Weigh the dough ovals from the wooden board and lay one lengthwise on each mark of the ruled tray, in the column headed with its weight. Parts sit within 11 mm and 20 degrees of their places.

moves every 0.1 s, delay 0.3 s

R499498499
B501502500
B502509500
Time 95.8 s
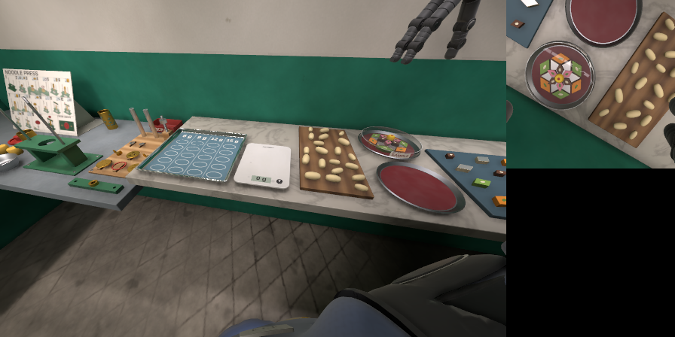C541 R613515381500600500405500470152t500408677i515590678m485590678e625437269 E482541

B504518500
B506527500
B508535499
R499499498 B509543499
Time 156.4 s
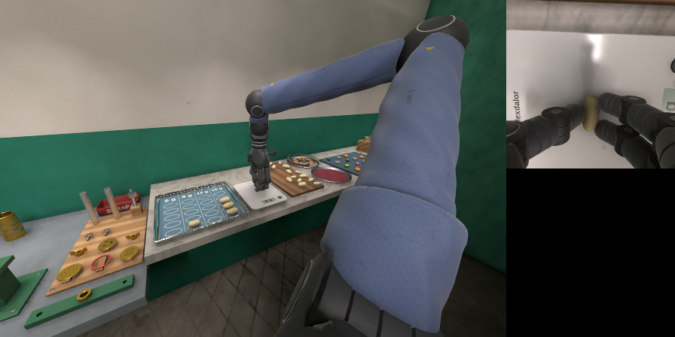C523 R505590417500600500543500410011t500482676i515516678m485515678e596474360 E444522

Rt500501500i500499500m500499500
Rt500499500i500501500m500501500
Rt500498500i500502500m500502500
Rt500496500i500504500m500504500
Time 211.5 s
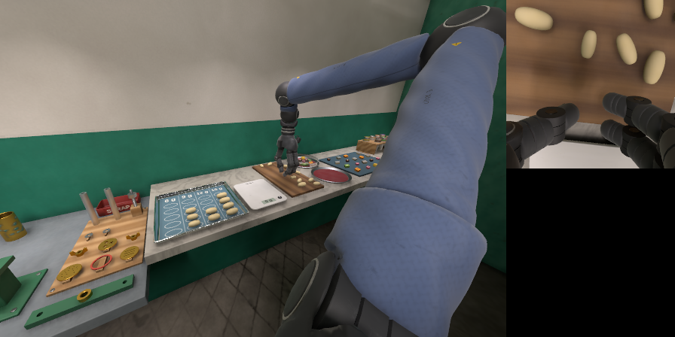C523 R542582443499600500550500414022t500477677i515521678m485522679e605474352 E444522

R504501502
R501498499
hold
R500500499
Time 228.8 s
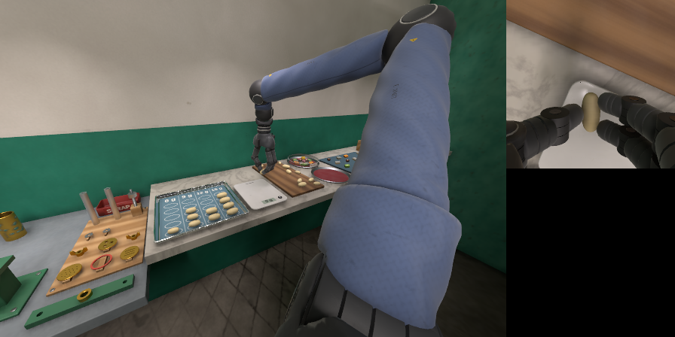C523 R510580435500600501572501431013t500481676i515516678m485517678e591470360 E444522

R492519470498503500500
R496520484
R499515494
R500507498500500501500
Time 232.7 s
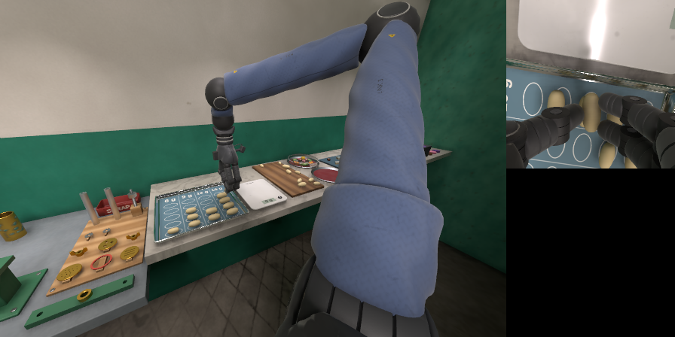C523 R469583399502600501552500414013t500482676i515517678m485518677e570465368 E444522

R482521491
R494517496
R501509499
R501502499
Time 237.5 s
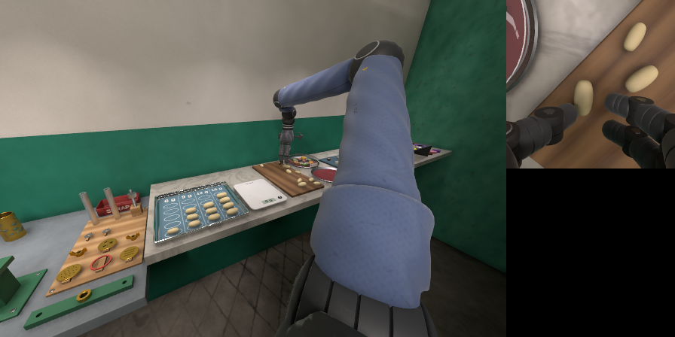C523 R549585486500600499461499408026t500475677i515523678m485523678e579481378 E444522

R501507499
R501515499501499500500
R501515499
R500509498
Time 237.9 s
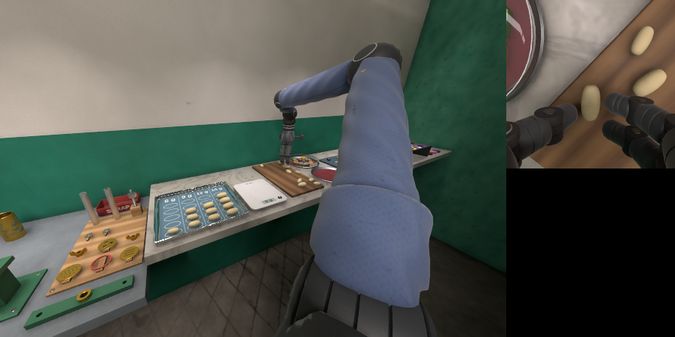C523 R549586486500600500461500408026t500475677i515523678m485523678e579482378 E444522

R500503498
R500500498
hold
hold
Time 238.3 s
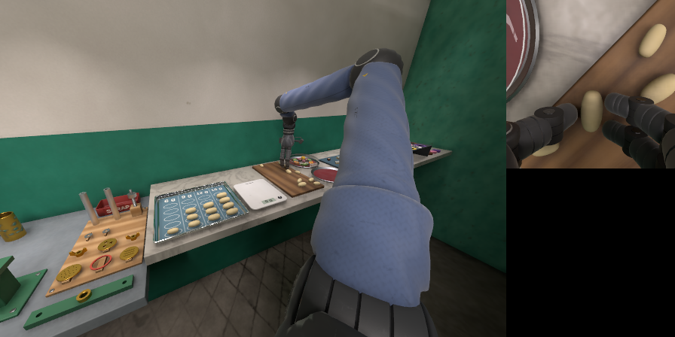C523 R549592486500600501462501407026t500475677i515523678m485523678e582484378 E444522

R500498499t500504500i500496500m500496500
Rt500505500i500495500m500495500
Rt500505500m500495500
Rt500505500i500495500m500495500
Rt500501500i500499500m500499500
Rt500504498i500498499m500497499
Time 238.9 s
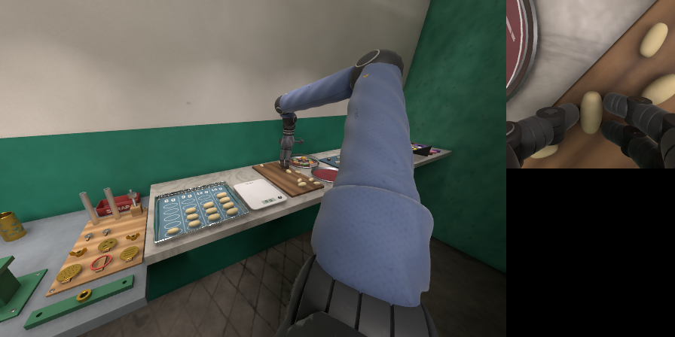C523 R549592486500600501462501407019t500479677i515520678m485520678e582484378 E444522

R500496498
R499488497500499500500t500505499i500496499m500496499
R496478492500498500500t500504499
R487475477500496501500
R477479461500493501500
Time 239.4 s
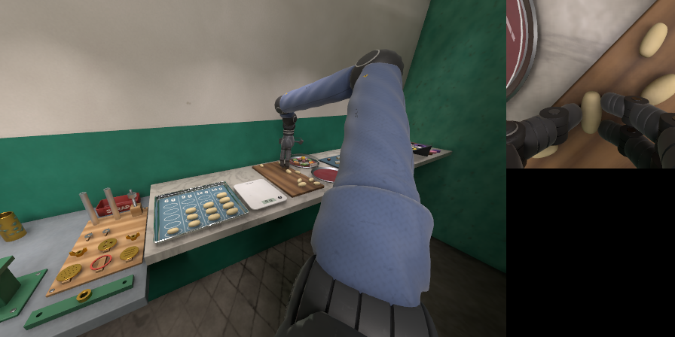C523 R549591485500600501462501407016t500480676i515519678m485519678e581483378 E444522

R472484453500492500500
R470489451499492500500
R470493451499492500500
R470495450499492500500
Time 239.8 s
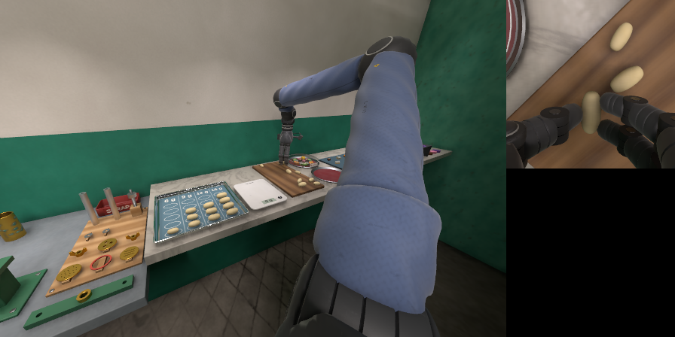C523 R542582474500600501470501405015t500481677i515518678m485518678e586476369 E444522

R470496450499492501500
R470497450498491501500
R470499450498491500500
R469501450499492500500e504498493
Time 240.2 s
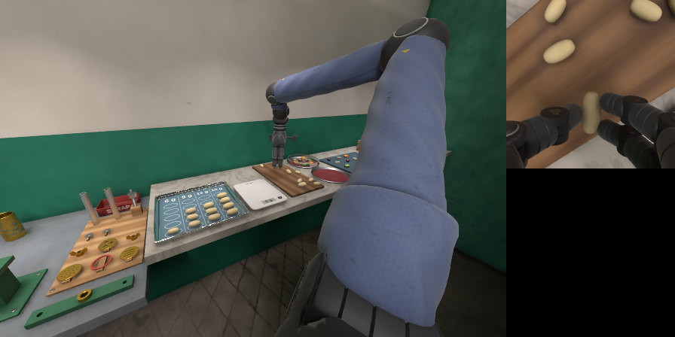C523 R529580454500600501481501402015t500481677i515518678m485518678e593473361 E444522

R469503450499492501500e505500495
R470506451499492501500
R474512458499492501500
R480519467498493501500
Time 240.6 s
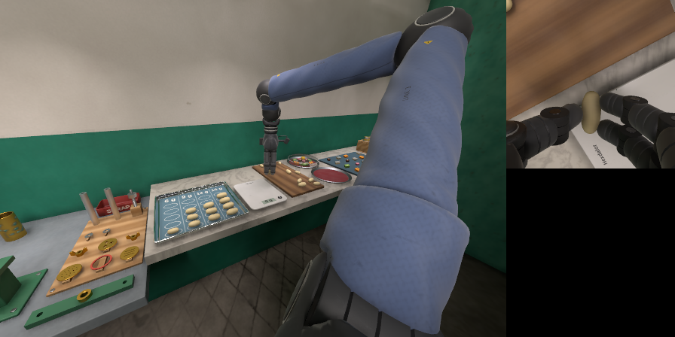C523 R515580433500600501493501400015t500481677i515518678m485518678e595471357 E444522

R488520481
R496517493
R500509498
hold
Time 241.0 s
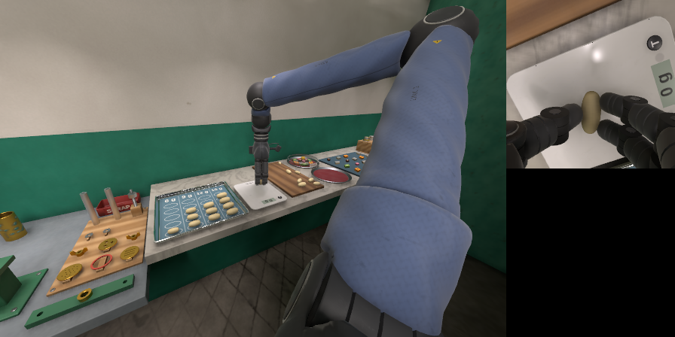C523 R505587417500600500504500400015t500481677i515518678m485518678e597474359 E444522

hold
hold
R500499499t500503499i500498499m500498499
Rt500501500i500499500m500499500
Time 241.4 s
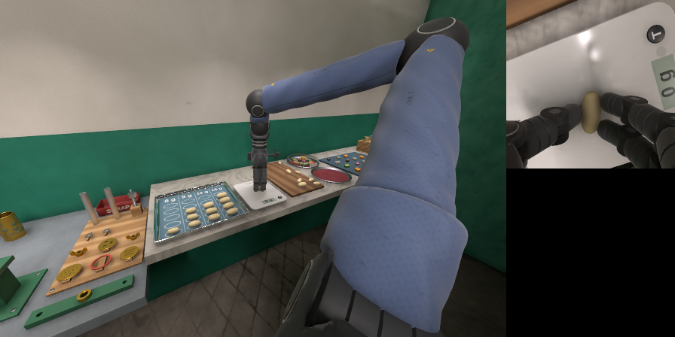C523 R505590417499600500504500400015t500481677i515518678m485518678e597475360 E444522

Rt500499500i500501500m500501500
Rt500498500i500502500m500502500
Rt500496500i500504500m500504500
Rt500496500i500504500m500504500
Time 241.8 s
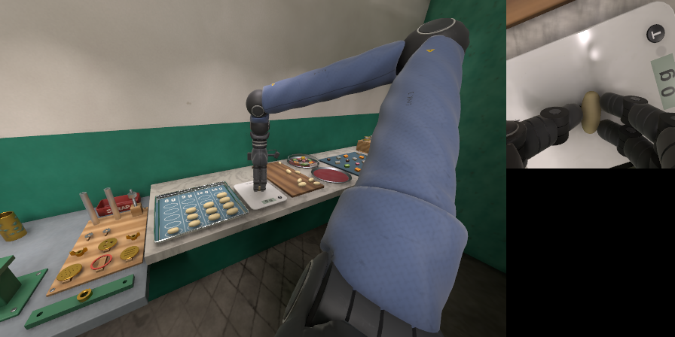C523 R505590417499600499504499400016t500480677i515518678m485518679e597475361 E444522

Rm500504500
hold
Rm500501500
hold
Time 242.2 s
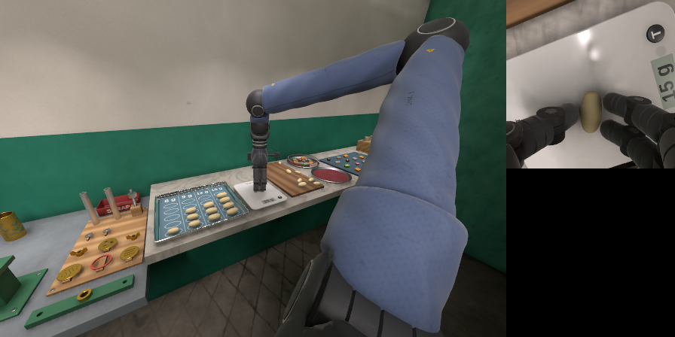C523 R505590417499600499504499400025t500476677i515523678m485523679e597475361 E444522

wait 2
Rt500506500i500494500m500494500
R500499499
Rt500506500m500494500
Rt500501500i500499500
Rt500504498i500497498m500497498
Rm500497498
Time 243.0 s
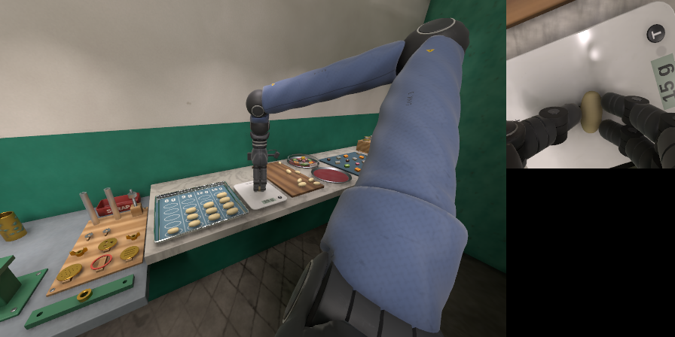C523 R505590417499600499504499400017t500480677i515519679m485519679e597475361 E444522

R500494499t500506498i500496499m500496499
R499485499501499500500
R489479499501496500500
R473479499500492500500t500504499i500496499m500496499
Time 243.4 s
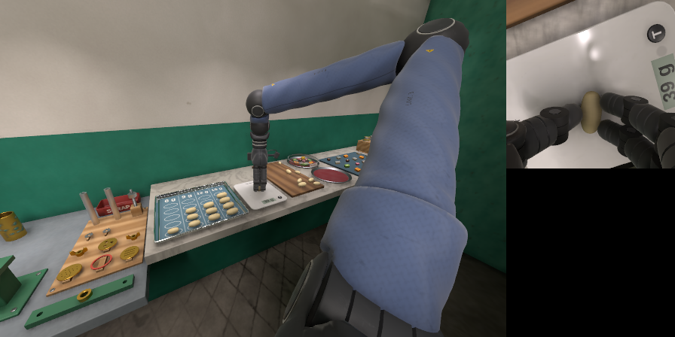C523 R505590417499600499504499400015t500480677i515518678m485518678e597475360 E444522

R459485500500489499500
R452492500500488499500
R451497500500488500500
R452500500501488501500
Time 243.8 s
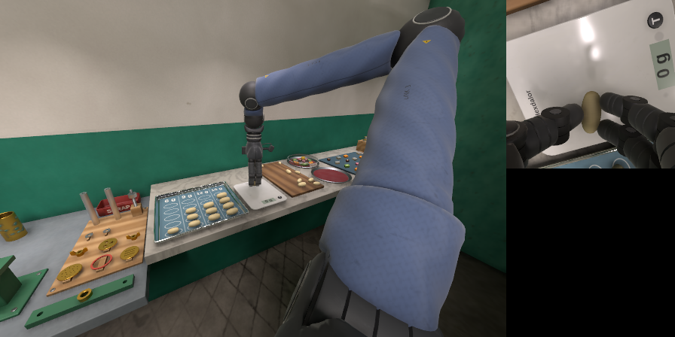C523 R495582417500600500515500401014t500481677i515518678m485518679e587469362 E444522

R452503500501488501500
R452507500500488501500
R458513500500488501500e469513525
R470520500501491501500e482521527
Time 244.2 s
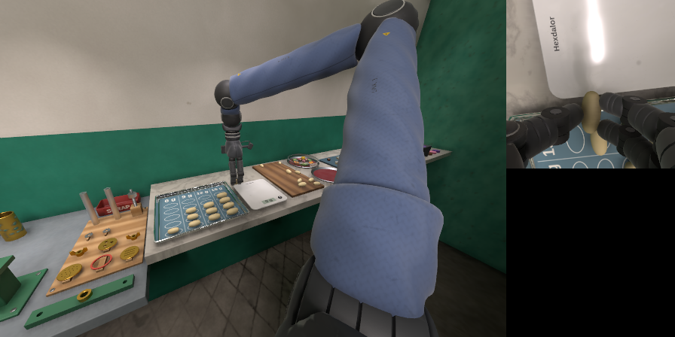C523 R471583418501600500534500406014t500481677i515518678m485518679e569465368 E444522

R484521500501494502500
R494515499
R499508498
R500503499
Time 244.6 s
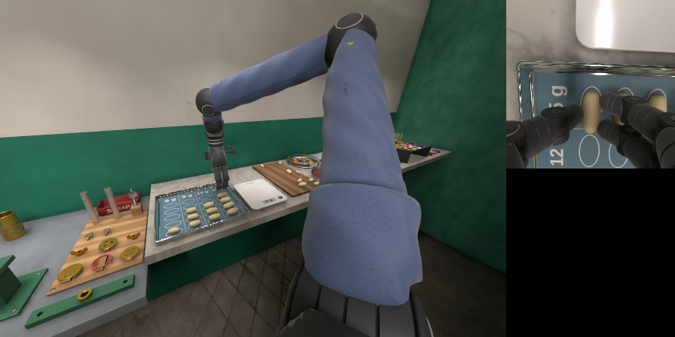C523 R460592418501600501545500411014t500481677i515518678m485518679e558469376 E444522

hold
hold
hold
Rt500502499i500498499m500498499
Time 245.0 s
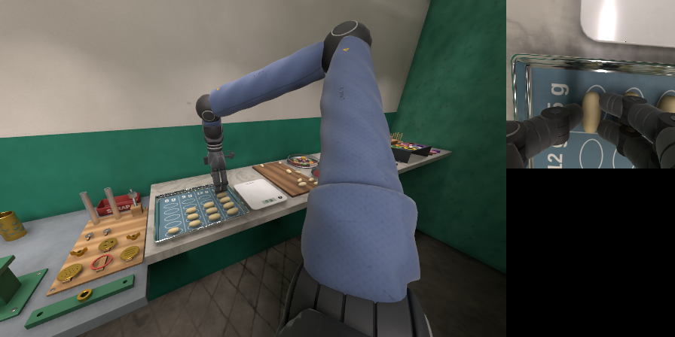C523 R460594419500600501545501411014t500481677i515518678m485518679e558471378 E444522

Rt500499500i500499500m500499500
Rt500498500i500502500m500502500
Rt500498500i500503500m500503500
hold
Ri500501500
